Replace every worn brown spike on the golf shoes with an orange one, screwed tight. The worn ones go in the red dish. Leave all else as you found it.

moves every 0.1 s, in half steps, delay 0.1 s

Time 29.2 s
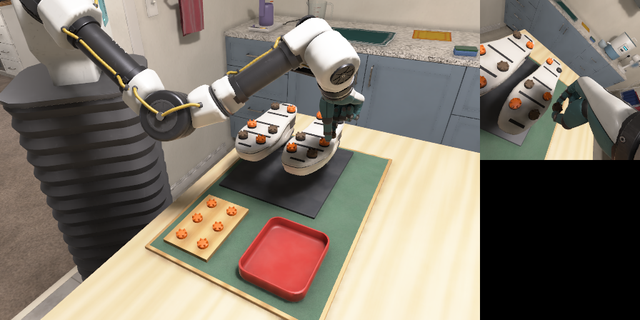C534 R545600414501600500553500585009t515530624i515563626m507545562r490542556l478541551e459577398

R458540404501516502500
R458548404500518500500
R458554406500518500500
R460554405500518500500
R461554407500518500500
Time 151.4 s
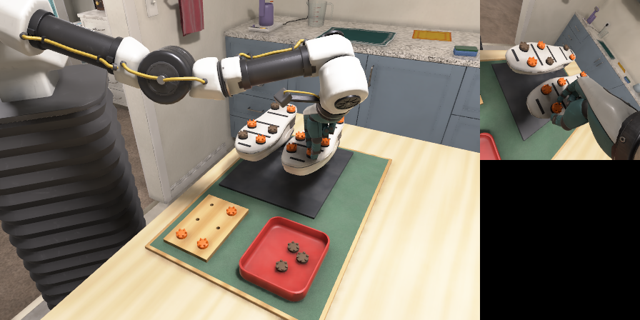C534 R537608418500600500496500600017t515524625i516569626m506543574r490540566l478539560e464558407

R498500501499502498500
Rt500506500i500494500
R498500501500504500500t500501499i500495499
R498502501500522500500t500507498i501493498m500500499l501500499
R498502501500540500500t501513496i502488496m500500497r500501498l501500497
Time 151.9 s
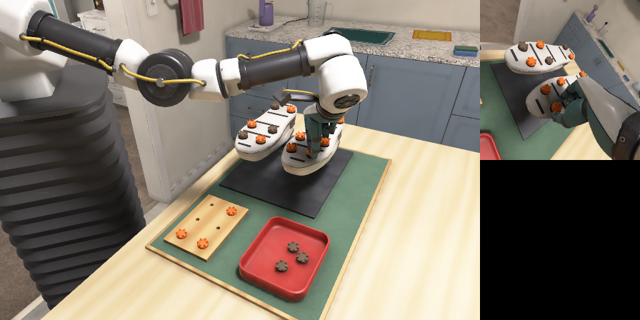C534 R537608418500600500502500600010t515528625i515564626m506544574r490540566l478539560e462561406

R497500500500552500500t502517495i503485495r500500497
R498500501500568500500m500500497
R498500501500584500500m500500497r500500497l501501497
R497500503500596500500m500500497r500500497
R497500503500608500500m500500497
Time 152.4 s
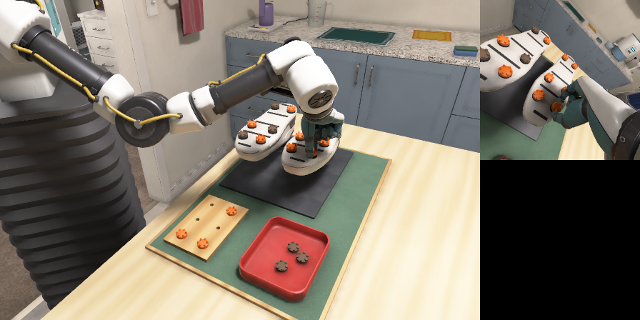C534 R537609418499600500561501579009t515530624i516564625m506544569r490540561l479540555e448581399

R497500503500612500500m500500497r500501497l500500498
R497500503500616500500
R497500503499616498500m500500497r500501497l500500498
R497500503499618498500
R498500501498616501500m500500497r500501498l500501498
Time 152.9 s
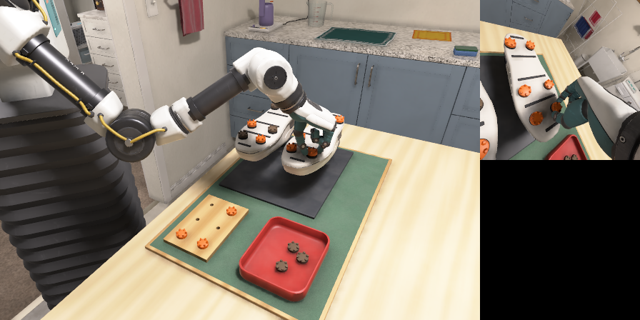C534 R537609418500600501600500493009t515530624i516564626m506544565r490541558l479540553e439592414

R500500503498618501500
R500500503498618501500
R498500504498616501500t502515496m500501499r500501499l500501499
R500500503498612501500
R500500503497604503500
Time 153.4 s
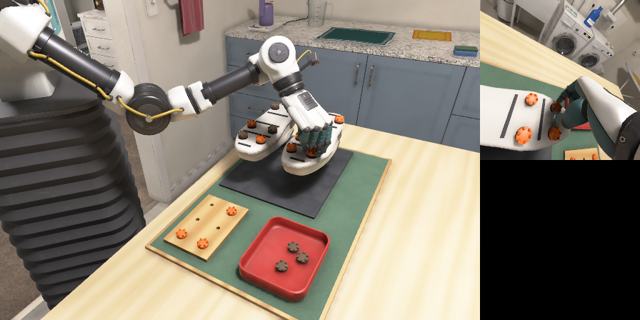C534 R537609418501600501548501412009t515530624i516563625m506545563r490542556l478541551e447582431

R500500503498596501500
R498500501498578501500
R498500501500562503500t504515496i501486496r499501500
R498500501500552503500
R497500503501534502500
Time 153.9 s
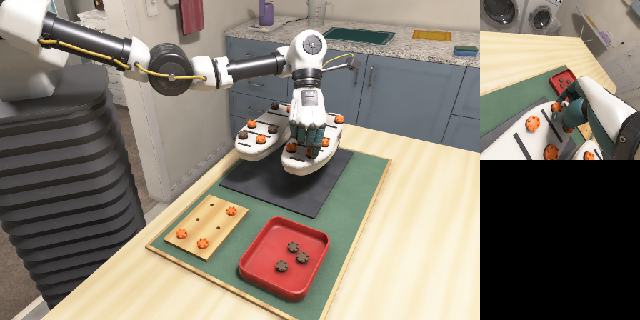C534 R537609418500600500485500401009t514530624i515564625m506545562r490543556l478542551e461561436

R497500503501516502500
hold
hold
hold
Rt502508498i501492498
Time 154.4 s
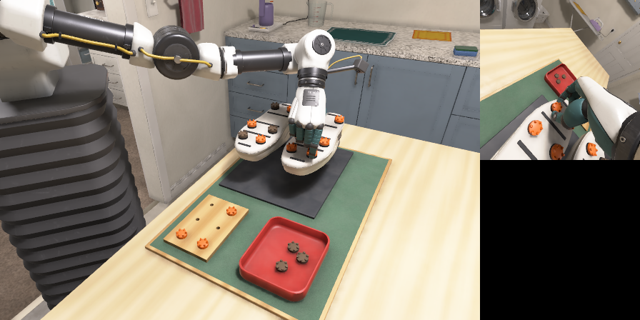C534 R537609418500600500478500402009t515530624i515564626m506545562r489543556l478542551e462557437

R498500501500496500500t500501500i500499500
R498500501500478500500t500498500i500502500
R498500501500460500500t500496500i500504500
R496500501500448500500t500496500i500504500
R496500501499432498500i500503500m500500501
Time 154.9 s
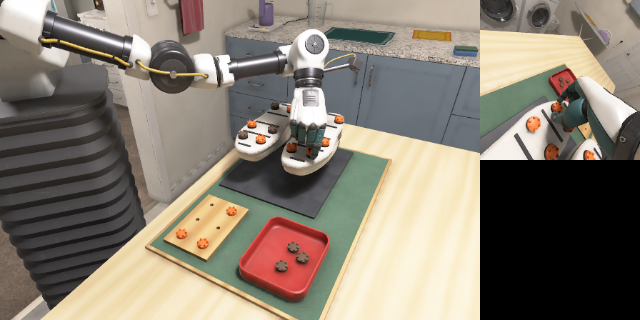C534 R537609418500600500501501400015t515526625i515568626m506545562r489543556l478542551e457568435

R496502501499416498500m500499505r500500503l500499501
R496502501500402500500m500498507r500498506l501498505
R498500501500392500500m500498508r500499504l500499504
R498500501500386500500m500500505r500498505l501499506
R498500501500386500500m500501504
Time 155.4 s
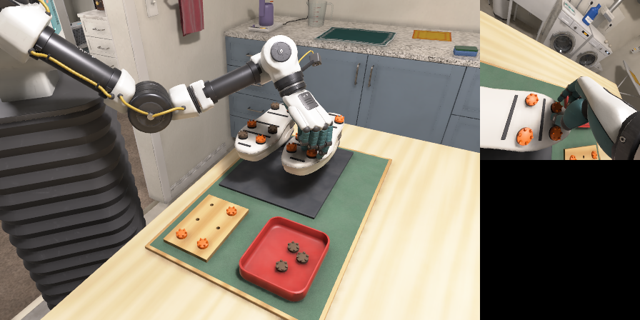C534 R537609418499600500576501435016t515525625i515570626m506542571r490542561l478540555e443588427

R498498501502386499500m500500502r501498503l501499504
R498498501502384499500m500500502r500500502
R498500501502382499500r500500502
R498500501500382500500m500501501
R498500501500386500500
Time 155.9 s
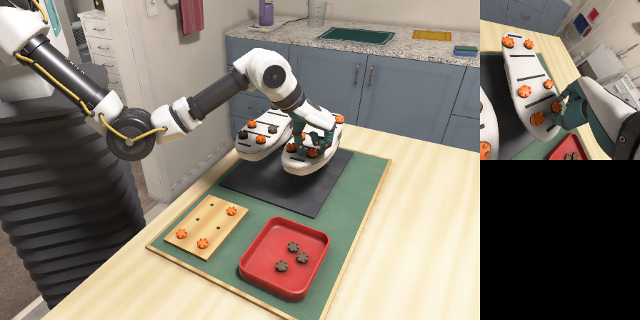C534 R537609418499600499596501529016t515525625i515570626m506543573r490540566l479539559e440590407

R498498501503384500500
R498500501503388500500
R500498500503396500500
R498498501501408502500
R498498501501422502500
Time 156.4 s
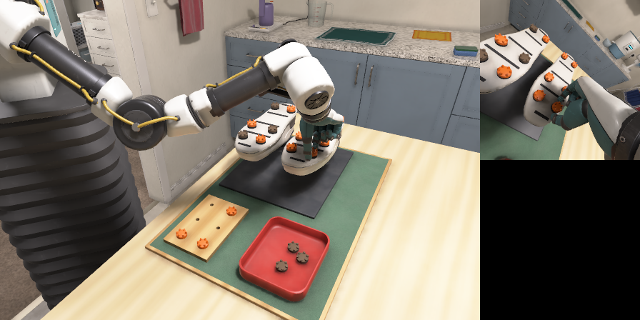C534 R537609417500600500535500594017t515525625i515570626m506544574r490540566l479539559e454574401

R497500503500438500500
R498500501500448500500
R498498501500464500500
hold
R496502501499496498500
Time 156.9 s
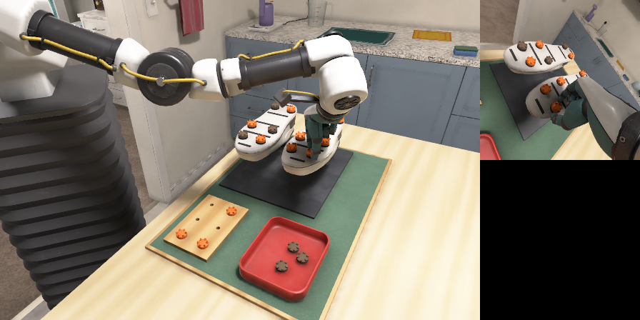C534 R537609418500600500496500600017t515525625i515570626m506544574r490540566l479539559e464558407

hold
hold
hold
Rt500506500i500493500
hold
R497500503t500506500i500493500
